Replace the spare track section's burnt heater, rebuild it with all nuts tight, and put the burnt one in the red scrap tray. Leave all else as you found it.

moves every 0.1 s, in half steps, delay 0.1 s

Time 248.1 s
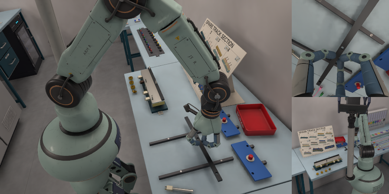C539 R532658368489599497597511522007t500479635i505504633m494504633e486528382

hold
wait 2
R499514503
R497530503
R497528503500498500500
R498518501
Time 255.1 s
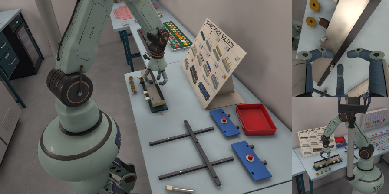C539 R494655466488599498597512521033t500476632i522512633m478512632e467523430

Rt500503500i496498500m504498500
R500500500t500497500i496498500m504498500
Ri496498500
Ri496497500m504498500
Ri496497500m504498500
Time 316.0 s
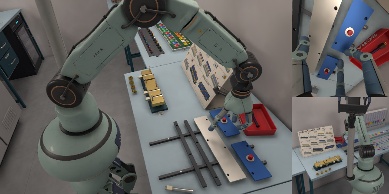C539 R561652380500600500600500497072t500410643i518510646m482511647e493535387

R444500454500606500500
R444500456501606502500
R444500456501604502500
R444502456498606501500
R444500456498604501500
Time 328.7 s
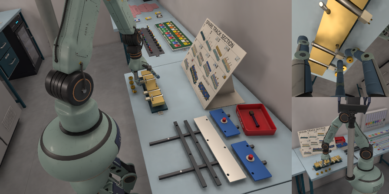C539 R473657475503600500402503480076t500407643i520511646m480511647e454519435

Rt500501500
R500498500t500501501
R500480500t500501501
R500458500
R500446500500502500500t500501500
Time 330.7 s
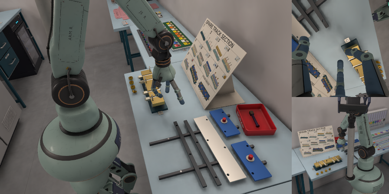C539 R506641419501600500441500581075t500409643i520511647m480511647e457509402

R558518408498562501500
R558522408497560499500
R557526408497558499500
R555528409498556501500
R555528409500552500500
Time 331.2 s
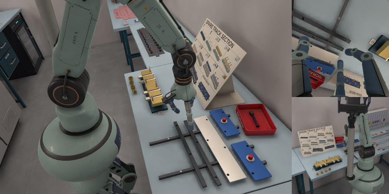C539 R522647394499600500493500600075t500409643i520511647m480511647e470515394

R554528407497548499500
R548524414497538499500
R543520423497530499500
R535516439497522499500
R524512459499514498500
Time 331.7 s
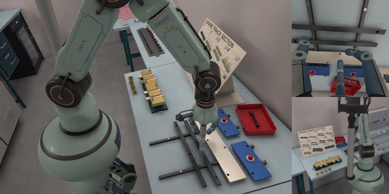C539 R535653372499600500527500596075t500409643i520511647m480511647e481524384

R513506479500508500500
R503502492
hold
hold
Rt500508502i492496500m492505499
Rt500516506i493496501m488507502
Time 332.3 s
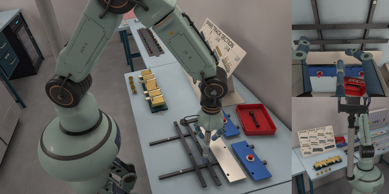C539 R536653369499600500530500595075t500410643i520511647m480511647e483525382

Rt500528509i493496501m484509504
Rt500528506i492496499m484509502
Rt500528504i493496499m484509501
Rt500528501m484510500
Rt500527499m484510499
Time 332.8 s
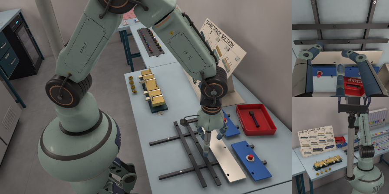C539 R536653369499600500530500595058t500449653i508505647m457524650e483525382

Rt500525497m486508498
Rt500522496m489506497
Rt500520496
Rt500515496
Rm498501499
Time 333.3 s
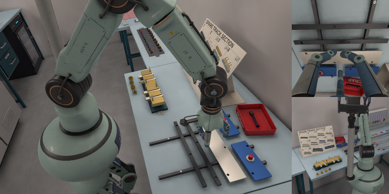C539 R536653369499600500530500595045t500486649i507504647m440535647e483525382

R501504502
R501516502499500498500
R501532502499498498500
R501540502
R501540502
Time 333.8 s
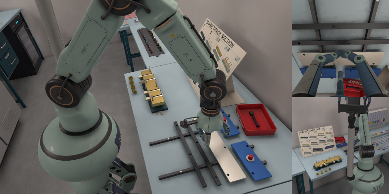C539 R537658370500600500529500596042t500491647i507504647m439535647e486528382

R503530501
R500522500
R500512500
Rm501499501
Rm502499501
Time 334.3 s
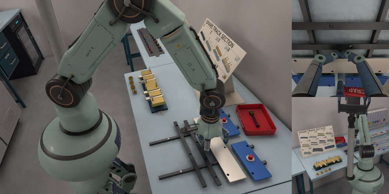C539 R537665370500600500529500596043t500491647i507504647m438536646e489531382

Rm503499501
Rt500505500i497498500m500501500
R502500499t500506497i492495495m509495502
R504500500t500514491i482489487m522487502
R505500502t500508495i489492492m513492502
R505500502t500506496i491493493m510494501
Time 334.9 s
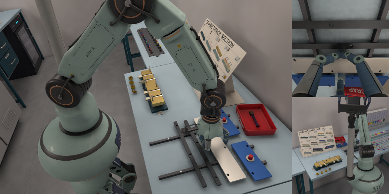C539 R538665370500600500529500596037t500494646i505503646m442533648e489532382

Rt500513492i483489487m520489501
Rt500517489i478487482m527485500
Rt500516491i479488484m525486501
Rt500516491
Rm524486500
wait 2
R500496500
R500492500
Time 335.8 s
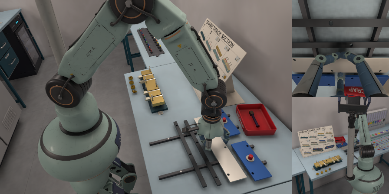C539 R538665370500600500529500596036t500494645i505503646m443533648e489532382

R500486500t500517490i478487483m527485500
R498478501t500519488i475485479m531483499
R496470502501498497500t500521486i473484476m534480498
R493466503t500522485i471483475m536479497
R479458511
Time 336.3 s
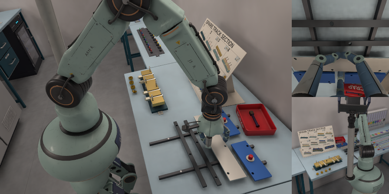C539 R538660370500600500529500596035t500494645i505503646m443533648e486528382

R463460525
R446462542
R433464557i472483474
R430462571500502500500
R439464581
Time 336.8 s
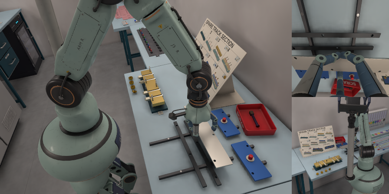C539 R524651381500600500529500596035t500494645i505503646m443532648e472517390

R449466589
R454466596
R459470598
R463472601
R461476602
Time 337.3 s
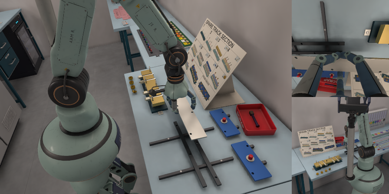C539 R510643406500600499529501596035t500494645i505503646m443532648e459510399

R456480601
R451482599502502499500
R446486597
R443488596
R444490593
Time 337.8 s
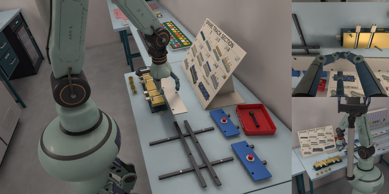C539 R497640432500600499530501595035t500494645i505503646m443532648e451508407

R447490594
R448488596
R453490588
R459494576
R472502557
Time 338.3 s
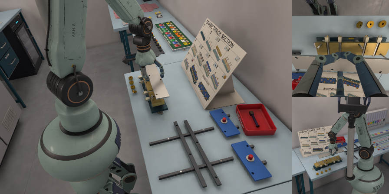C539 R482638457500600499530501595035t500494645i505503646m443532648e448509415

R483508538
R492514521
R498516505
R500508500
hold
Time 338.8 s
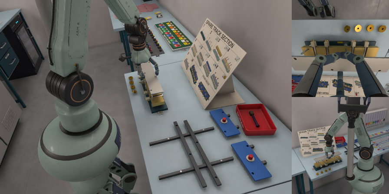C539 R479642464500600499530501595035t500494645i505503646m443532648e450511420

hold
R499496498501500497500
hold
hold
hold
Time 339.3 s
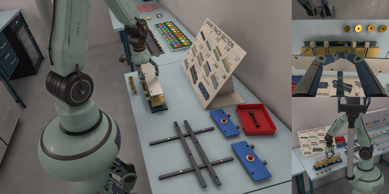C539 R478642464500600500530500595035t500494645i505503646m443532648e450511420

R500498500498500494500
R498500501497500493500
R498502501499500492500
R498502501499500492500
R499502498498500494500
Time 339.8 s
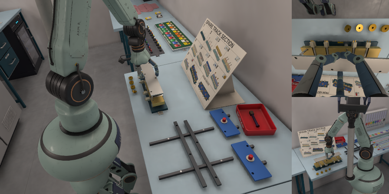C539 R478643464504600498530500595035t500494645i505503646m443532648e450511421

R499502498498498494500
R498502501498498494500
R498502501498500494500
R500500500
hold
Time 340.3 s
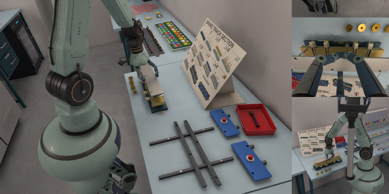C539 R478645464508600496530502595035t500494645i505503646m443532648e450512423

hold
hold
hold
hold
hold
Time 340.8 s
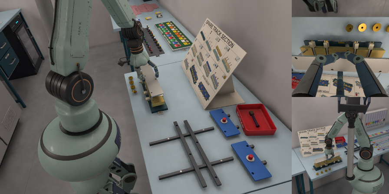C539 R478645464508600496530502595035t500494645i505503646m443532648e450512423

R499496498502500499500
hold
R499496498502500499500
R500496500504500500500
R500496500
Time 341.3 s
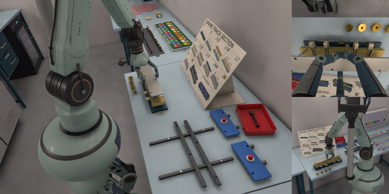C539 R478646464507600497530501595035t500494645i505503646m443532648e450512423

R499496498
R499500498502500499500
R500502500
R500504500
R500504500
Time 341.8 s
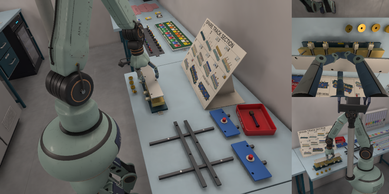C539 R478647464506600499530499595035t500494645i505503646m443532648e451512423

R498504501
R500502500
hold
hold
hold
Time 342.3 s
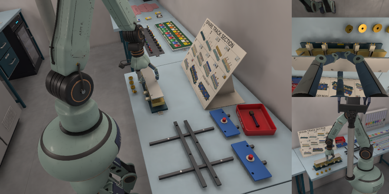C539 R478649464506600499530499595035t500494645i505503646m443532648e452513424

hold
hold
hold
R500496500
R500500500
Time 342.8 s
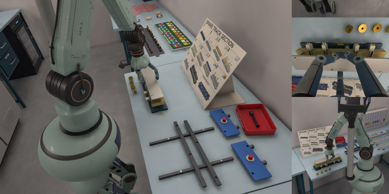C539 R478649464506600499530499595035t500494645i505503646m443532648e452513424

R500502500
R499504498
R499504498
R498504501
hold
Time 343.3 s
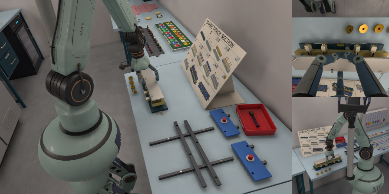C539 R478651464506600499530499595035t500494645i505503646m443532648e453514426

R500498500
hold
hold
hold
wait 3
R500500500
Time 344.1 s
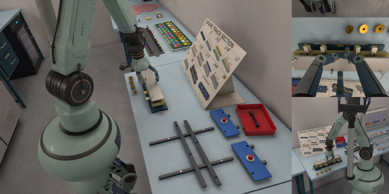C539 R478651464506600499530499595035t500494645i505503646m443532648e453514426

R500508500
R502510499
R502508499
R500506500
R500502500
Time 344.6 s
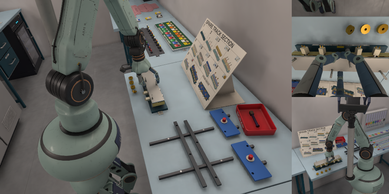C539 R478655464506600499530499595035t500494645i505503646m443532648e455516429

hold
R500496500
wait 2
R500500500500500500500t500496501i504502501m494503500
hold
Rm494504500
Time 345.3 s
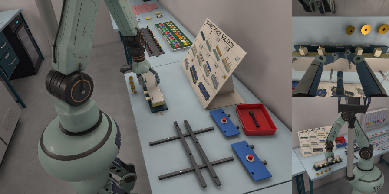C539 R478655464506600499530499595041t500491646i507504646m440534648e455517429

Rm496503499
Rt500499501i501501500m501500500
Rt500498501
Rm503498500
Rt500499500
Rt500501500
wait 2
R497496497t500501499
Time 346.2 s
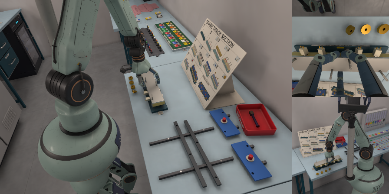C539 R478655464506600499530499595044t500490647i509505647m440534648e455517429

R493490499
R496474500
R497456499
R500448500
R502450499m500501500
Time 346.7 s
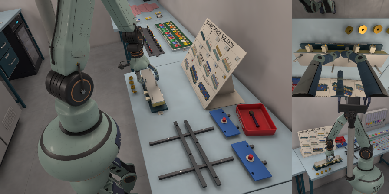C539 R477646463506600499530499595044t500491646i509505647m440534648e450512423

R504462490m499501499
R510474478
R521484456
R530490437
R537494419501500502500
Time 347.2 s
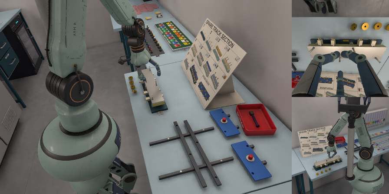C539 R482640454506600499530499595044t500491646i509505647m439535647e447508413

R543498408
R545500402
R543500403498500501500
R545500402
R545504402498500501500
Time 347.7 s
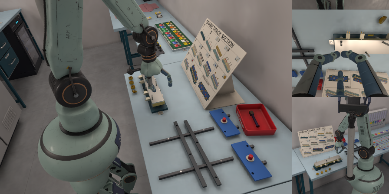C539 R494639428504600500530499595044t500491646i509505647m439535647e448507403

R545508401
R545512402498500501500
R546518404499500503500
R546522404
R548524403
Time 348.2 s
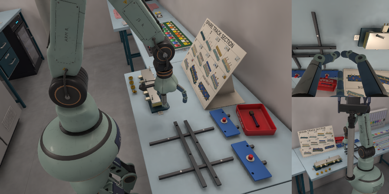C539 R507643402502600501530499595044t500491646i509505647m439535647e457509397

R549526405498500501500
R550526407
R550526409
R550524413498500501500
R545522422
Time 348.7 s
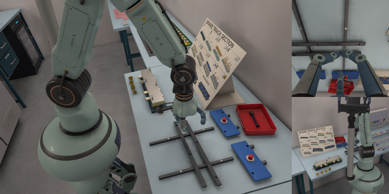C539 R520650377501600501530499595044t500491646i509505647m439535647e471517387

R537516439
R527512456
R513506479
R504502494
hold
